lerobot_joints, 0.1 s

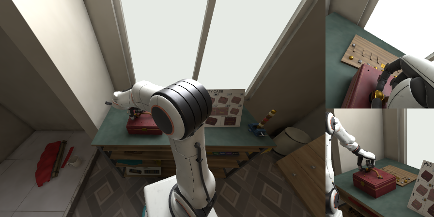R joints -24 13 110 -60 51 73, 626 148 109, 1 0 -100, 85 -52 0, 6, tips 28 46 154, 32 83 157, 9 64 89, -15 61 80, -31 59 72. Torso joints 496. Base. Camera 21 132 709, 70 -22 -67, -30 -95 0
{"j1.pos": -24.3, "j2.pos": 12.9, "j3.pos": 110.4, "j4.pos": -59.6, "j5.pos": 50.9, "j6.pos": 73.5, "grip.pos": 5, "thumb_x.pos": 28.3, "thumb_y.pos": 45.7, "thumb_z.pos": 154.2, "index_x.pos": 31.9, "index_y.pos": 83.0, "index_z.pos": 156.7, "middle_x.pos": 9.2, "middle_y.pos": 63.9, "middle_z.pos": 88.7, "ring_x.pos": -14.7, "ring_y.pos": 60.8, "ring_z.pos": 79.5, "little_x.pos": -31.2, "little_y.pos": 59.3, "little_z.pos": 72.3, "t1.pos": 495.8, "forward.pos": 0.0, "left.pos": 0.0, "turn_left.pos": 0.0}

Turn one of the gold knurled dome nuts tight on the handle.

{"j1.pos": -25.9, "j2.pos": 15.4, "j3.pos": 107.0, "j4.pos": -61.4, "j5.pos": 58.9, "j6.pos": 78.2, "grip.pos": 0, "thumb_x.pos": 32.9, "thumb_y.pos": 68.6, "thumb_z.pos": 142.9, "index_x.pos": 29.9, "index_y.pos": 62.0, "index_z.pos": 143.7, "middle_x.pos": 9.3, "middle_y.pos": 64.0, "middle_z.pos": 88.7, "ring_x.pos": -15.0, "ring_y.pos": 61.3, "ring_z.pos": 79.2, "little_x.pos": -30.5, "little_y.pos": 59.2, "little_z.pos": 72.3, "t1.pos": 495.8, "forward.pos": 0.0, "left.pos": 0.0, "turn_left.pos": 0.0}
